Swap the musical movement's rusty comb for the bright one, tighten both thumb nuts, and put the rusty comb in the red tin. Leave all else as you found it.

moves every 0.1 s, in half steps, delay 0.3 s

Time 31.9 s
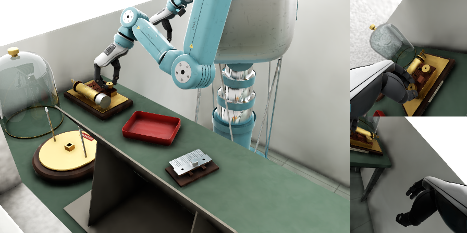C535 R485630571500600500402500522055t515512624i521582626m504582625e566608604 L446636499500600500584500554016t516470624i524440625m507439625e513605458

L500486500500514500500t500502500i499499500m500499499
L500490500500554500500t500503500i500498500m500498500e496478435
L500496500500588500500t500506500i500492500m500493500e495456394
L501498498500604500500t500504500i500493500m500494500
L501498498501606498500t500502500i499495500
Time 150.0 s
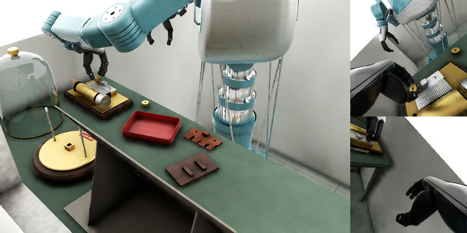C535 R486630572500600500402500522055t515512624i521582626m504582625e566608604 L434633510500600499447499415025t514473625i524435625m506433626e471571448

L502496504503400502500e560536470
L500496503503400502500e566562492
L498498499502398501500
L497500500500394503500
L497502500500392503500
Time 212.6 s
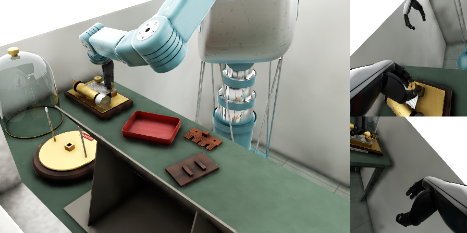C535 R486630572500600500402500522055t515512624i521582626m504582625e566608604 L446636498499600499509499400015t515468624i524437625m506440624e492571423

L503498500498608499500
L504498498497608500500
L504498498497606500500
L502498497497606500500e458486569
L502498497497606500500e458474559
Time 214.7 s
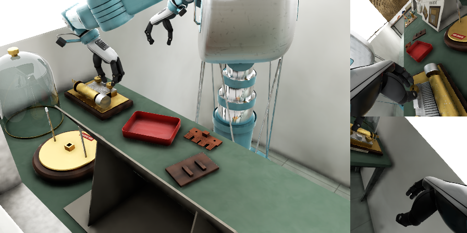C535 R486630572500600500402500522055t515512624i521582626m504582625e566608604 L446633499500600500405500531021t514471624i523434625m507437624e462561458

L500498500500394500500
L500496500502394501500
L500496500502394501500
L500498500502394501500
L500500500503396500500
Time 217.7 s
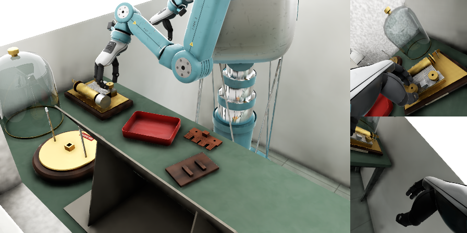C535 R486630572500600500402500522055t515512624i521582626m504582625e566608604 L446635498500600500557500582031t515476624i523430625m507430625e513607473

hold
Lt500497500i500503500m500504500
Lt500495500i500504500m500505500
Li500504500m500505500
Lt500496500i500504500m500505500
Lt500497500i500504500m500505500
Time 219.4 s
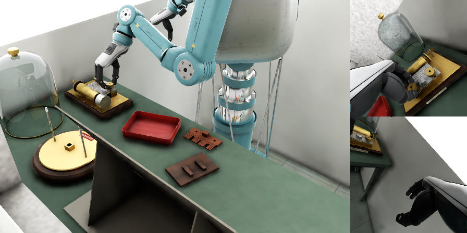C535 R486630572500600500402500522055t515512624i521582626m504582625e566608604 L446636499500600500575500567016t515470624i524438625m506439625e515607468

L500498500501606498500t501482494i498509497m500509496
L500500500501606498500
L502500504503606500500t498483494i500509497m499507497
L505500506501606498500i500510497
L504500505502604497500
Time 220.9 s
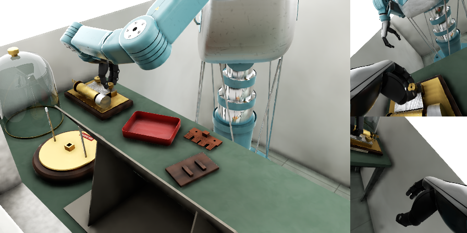C535 R486630572500600500402500522055t515512624i521582626m504582625e566608604 L446636499499600500454500411015t513469623i524438625m506440624e485573431

L501498498499606502500t503482495i499508498
L501500498499606502500e462482564
L500498500499604502500e459464554
L498498499499604502500e458452546
L500500497497574500500e472460531
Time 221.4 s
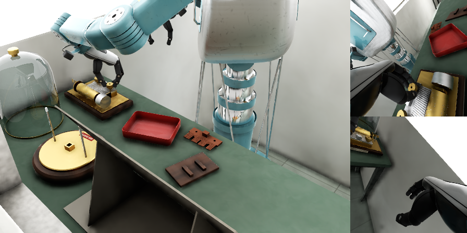C535 R486630572500600500402500522055t515512624i521582626m504582625e566608604 L446636499500600501401500487016t513470624i524438625m506440624e471573451

L500500497497532500500
hold
L498500499500500500500
hold
hold
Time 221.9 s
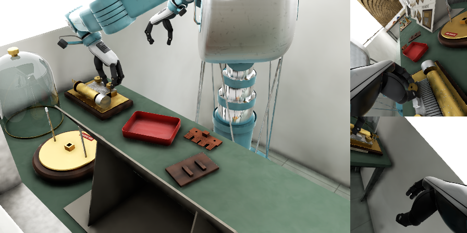C535 R486630572500600500402500522055t515512624i521582626m504582625e566608604 L447636499500600500412500548015t514470624i524438625m506440624e463564461

L500496497t502488497i499506498m500504499
L500492497t500497500i500501500m500501500
L498486499t500501500i500499500m500499500
L498484499502492501500i500498500m500499499e494482491
L500488500502456501500t501501499i500498500m500498499e497482478
L500494500502418501500t501505500i500495500m500494500e507496460
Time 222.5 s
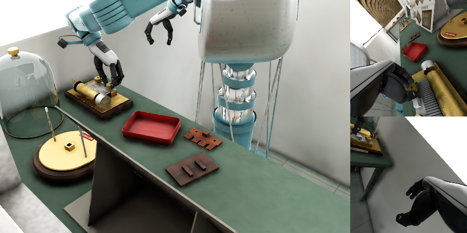C535 R486630572500600500402500522055t515512624i521582626m504582625e566608604 L447636499501600499412501548017t514471624i524438625m506440625e463564461

L499496502500398500500t501505500i500494500m500492501
L500498500500394500500
L500498500500394500500
L500496500502394501500m501498500
L500496500503394500500
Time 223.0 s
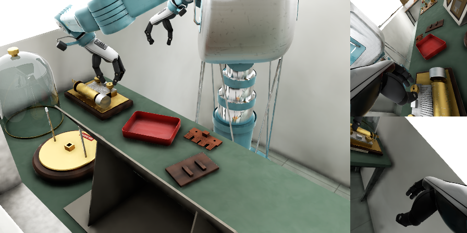C535 R486630572500600500402500522055t515512624i521582626m504582625e566608604 L446633499500600500400500501026t514474624i524433625m506434625e464562453

L500496500503394500500
L500498500502394501500
L500500500502396501500e553478430
L500500500502404501500
L500500500502414501500
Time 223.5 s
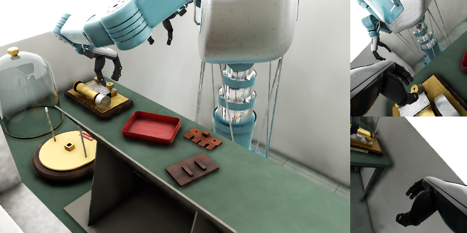C535 R486630572500600500402500522055t515512624i521582626m504582625e566608604 L446632499500600499442499419031t515476624i524430625m507430625e476563433

L503500500502420501500
L504500501502422501500e541512476
L503500502503422500500e548540486
L500500503501414498500e554566498
L499500502500402500500e550580513
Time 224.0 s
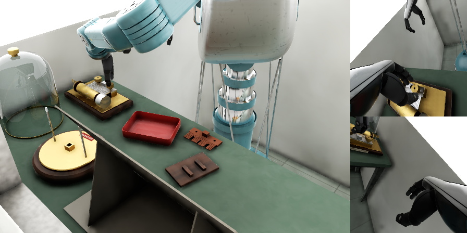C535 R486630572500600500402500522055t515512624i521582626m504582625e566608604 L446632498500600499522499403031t515476624i524430625m507430625e487558420

L498500499499394502500
L497500498500392503500
L497502500499392502500
L499504502499394502500
L500504500497394500500
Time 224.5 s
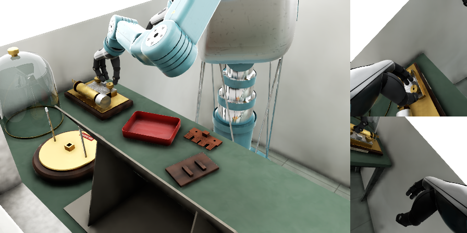C535 R486630572500600500402500522055t515512624i521582626m504582625e566608604 L447632499501600500586499449031t515476624i524430625m507430625e499574421

L501506498497394500500
L503504502498414499500e494548598
L503502502498440499500
L500502503498458499500e500520557
L498500506498464499500e546544592
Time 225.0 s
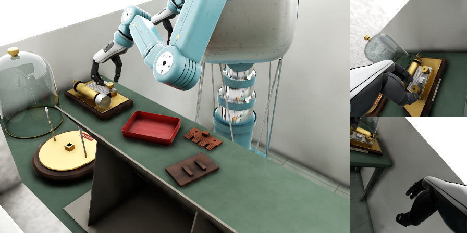C535 R486630572500600500402500522055t515512624i521582626m504582625e566608604 L446633498499600501591500542031t515476624i524430625m507430625e502596444

L500502503498464499500e570550613
L505506496498466499500e562536604
L502514497497478500500
L501520498
L502514501
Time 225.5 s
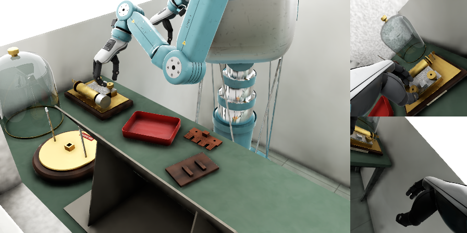C535 R486630572500600500402500522055t515512624i521582626m504582625e566608604 L446633499500600501564499577031t515476624i524430625m507430625e509605466

hold
hold
hold
Lt500498500i500503500m500503500
Lt500496500i500505500m500505500
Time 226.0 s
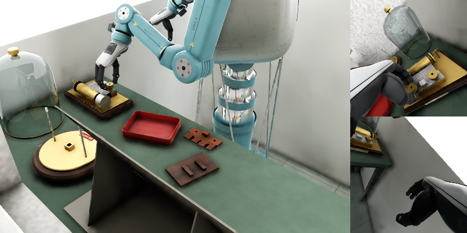C535 R486630572500600500402500522055t515512624i521582626m504582625e566608604 L447636499500600500556500583031t515476624i524430625m507430625e514608473

Li500505500
Lt500496500i500505500m500505500
Lt500497500i500505500m500505500
Lt500497500i500501500m500505500
Lt500501500i500502499m499500500
Lt501493498i499505498m499503498
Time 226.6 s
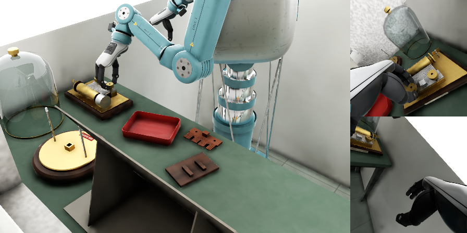C535 R486630572500600500402500522055t515512624i521582626m504582625e566608604 L446636499500600500557500582022t515472624i524436626m507435625e513608473

Lt501487496i499508497m500505497
Li499507498m500506498
L500500500500506500500t501488497i499507498
L498500499500542500500i498508498
L498500499501580498500t502488497m500505498
L498500499501600498500t502487496
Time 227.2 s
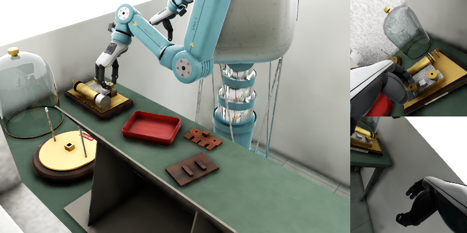C535 R486630572500600500402500522055t515512624i521582626m504582625e566608604 L446636499500600500557500582017t515470624i524438625m506438625e514608473

L500500500500606500500t501485496m500505498
L500500500500606500500t501483494i499509497m500506497e493448372
L500500500500606500500t501482494
L500500500503604500500
L502500504504606498500t499482494m500504499
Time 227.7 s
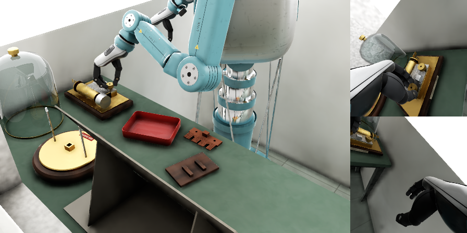C535 R486630572500600500402500522055t515512624i521582626m504582625e566608604 L446636499500600499598500520016t515470624i524438625m506439625e517604452

L502500507501606498500
L502500504501604498500t500485495m500504499
L503500502504600498500t503483495i498510497m500505498e434426471
L503500502502596497500e430436490
L503500500501598498500
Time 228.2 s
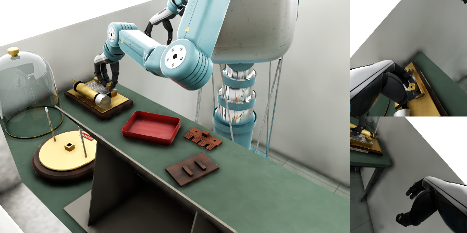C535 R486630572500600500402500522055t515512624i521582626m504582625e566608604 L446636498500600498573499431016t513469623i524438625m506440624e507584425

L503500500501602498500e442490534
L504500501501606498500
L504500501500606500500
L503500500500606500500
L503500500498606499500
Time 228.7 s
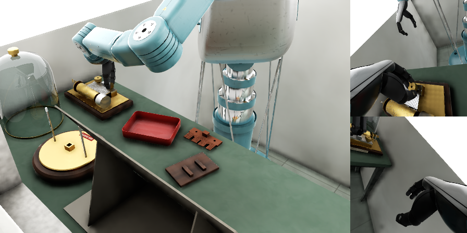C535 R486630572500600500402500522055t515512624i521582626m504582625e566608604 L446636499500600500491500400016t514469624i524437625m507439624e491572425

L503500500498606499500
L504500498497604500500
L502500497499604502500
L502500497497606500500e462484564
L501500498497606500500e459466554
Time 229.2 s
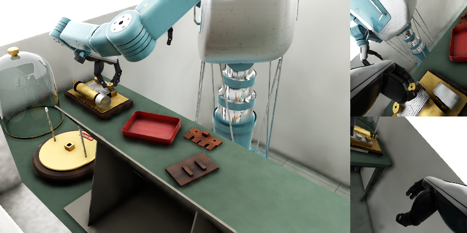C535 R486630572500600500402500522055t515512624i521582626m504582625e566608604 L446636499500600501413501450016t514469624i523438625m507439624e476574443

L500500497499602502500e458448546
L500500497499570502500
L498500496497530500500t503484495i499509497m499504499e489480512
Lt503483494i499510496
hold
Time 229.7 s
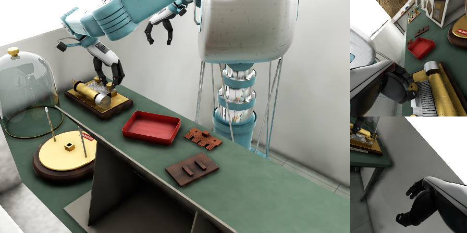C535 R486630572500600500402500522055t515512624i521582626m504582625e566608604 L446636499500600501408500539016t514469624i523438625m507440624e465567458

Lm500505498
L500498497t502489497i499506498m500503499
L500494497t501498500i500501500m500501500
L500490497t500501500i500499500m500499500
L500486497t500501500i500498500m500498500
L498486499502482501500t501501500i500497500m500498500
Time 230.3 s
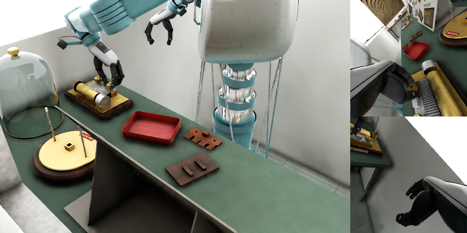C535 R486630572500600500402500522055t515512624i521582626m504582625e566608604 L446636499501600500411501545016t514469624i524438625m506440624e463565460

L500492500502444501500t501502500i500496500m500496500
L500496500500412500500t501505500i500494500m500493500
L500498500500398500500e522506444
L500498500500396500500
L500496500502394501500m501498500
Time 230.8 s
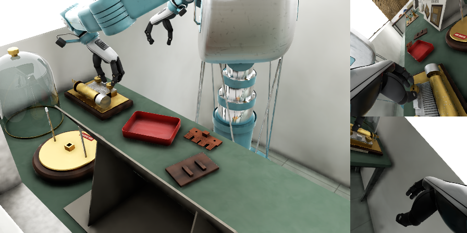C535 R486630572500600500402500522055t515512624i521582626m504582625e566608604 L446633499500600500404500529021t514472624i524435625m506436625e464564457

L500496500502394501500
L500496500503396500500e548492419
L500498500503396500500
L500498500500396500500
L500500500500398500500
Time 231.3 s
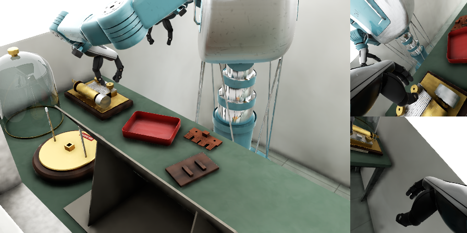C535 R486630572500600500402500522055t515512624i521582626m504582625e566608604 L446632498500600499421499439031t515476624i524430625m506430625e473565439

L500500500502406501500
L502500501502414501500
L503500502502418501500
L502500504502420501500e542522481
L502498504502418501500e553554492
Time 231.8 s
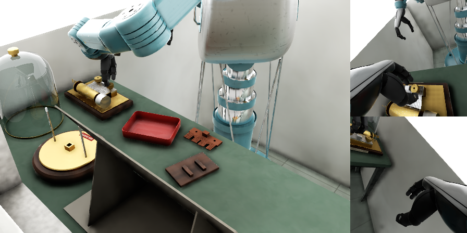C535 R486630572500600500402500522055t515512624i521582626m504582625e566608604 L446632498501600499500499400031t515476624i524430625m507430625e486561422

L502500501500408500500e555574506
L498500499499398502500
L496500499500394503500
L497502500500392503500
L500504500499394502500
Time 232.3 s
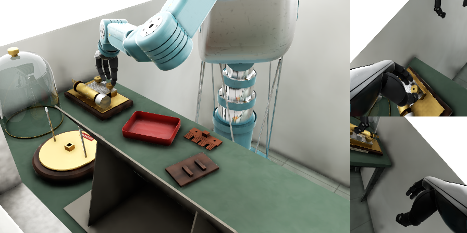C535 R486630572500600500402500522055t515512624i521582626m504582625e566608604 L447632499501600499569499428031t515476624i524430625m507430625e497569419

L500504500497394500500
L500504500498394499500
L503504502498402499500e496558609
L503502502498424499500
L500502503497446500500
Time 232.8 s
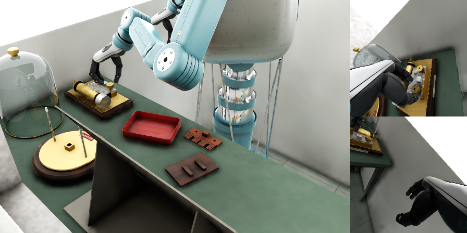C535 R486630572500600500402500522055t515512624i521582626m504582625e566608604 L446633498500600501599500515031t515476624i524430625m507430625e503591436

L499502504498456499500e536540592
L500502503498458499500e566548619
L506508499497464498500e561534606
L504516498498480499500e534514555
L501520498e515506516
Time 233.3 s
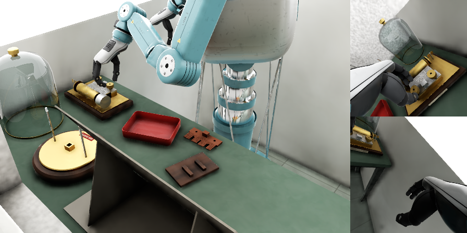C535 R486630571500600500402500522055t515512624i521582626m504582625e566608604 L445633499499600501569500572031t515476624i524430625m507430625e505603459

hold
hold
hold
hold
Lt501499500i500501500
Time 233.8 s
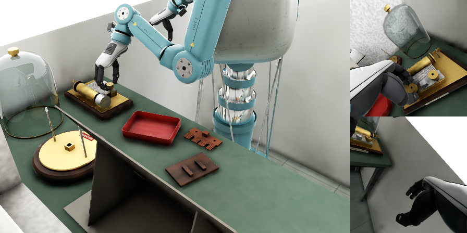C535 R486630572500600500402500522055t515512624i521582626m504582625e566608604 L446636498500600501556500583031t515476624i524430625m507430625e514608473

Lt501496500i500504500m500504500
Li500504500
Li500504500m500504500
Lt500497500i500504500m500504500
Li500504500m500504500
Lt500502500i500505500m500504500
Li499500500m500504500
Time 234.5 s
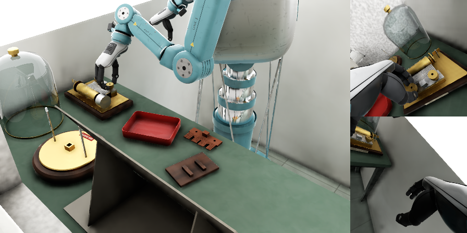C535 R486630572500600500402500522055t515512624i521582626m504582625e566608604 L446636498500600500556500583024t515472624i524434625m507434625e514608473

Lm500504500
Lt500491499i499505499m500503499
Lt502479494i499511497m499508496
Lt503473490i498515495m499511494
L499500502500504500500t502480493i498511496m499509496
L499500502500536500500t502480493i498513496m500510496
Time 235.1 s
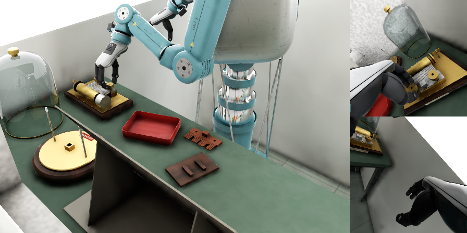C535 R486630572500600500402500522055t515512624i521582626m504582625e566608604 L446636498500600500556500583019t515472624i523437625m507439625e514608473

L500500500500578500500
L500502500500604500500e513478380
L500502500500610500500t503476492i497514495m499511495
L500502500500612500500t504473490i497515494m499512494
L502502501500612500500t504470488i497517494m499514494
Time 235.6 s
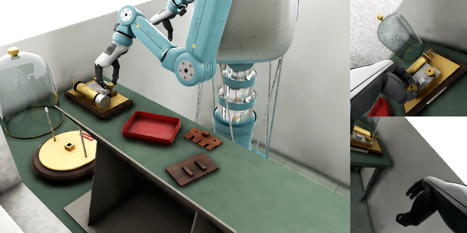C535 R486630572500600500402500522055t515512624i521582626m504582625e566608604 L446636498500600500576500564016t515470624i524439625m507440625e516607465

L502502501501610498500
L504502505502612497500m499511495
L505504504500610497500i497517493
L503502502501606498500e429412452
L504502501502600497500e425418474
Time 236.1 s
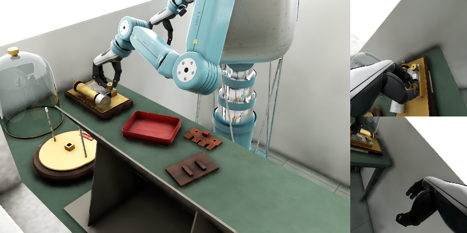C535 R486630571500600500402500522055t515512624i521582626m504582625e566608604 L446636498499600499595500470015t517470624i524439626m507441625e513593432

L501502498501594498500e430438497
L501502498498594499500
L501502498498602499500
L503502500500610497500
L504502498501612498500
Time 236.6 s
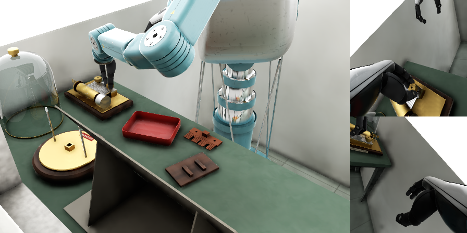C535 R486630572500600500402500522055t515512624i521582626m504582625e566608604 L446636499500600500532500405015t515470624i524439625m506441625e495571421

L504502498500612500500
L504502498498612499500
L502502497497614500500
L504500495497614500500
L502500494497612500500t495472488i497520492m500508495e456486572
